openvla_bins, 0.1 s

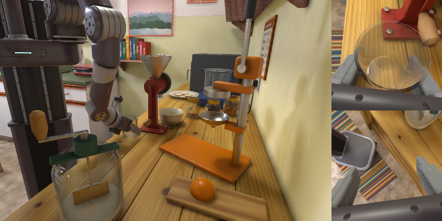R -474 -84 360, 36 80 48, 70 11 -71, 94. L -153 85 843, 36 39 85, 88 17 -45, 72. Camera 379, 2 -95 -31

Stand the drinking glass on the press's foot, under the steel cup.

128 128 128 128 128 128 255 128 128 128 128 128 128 176
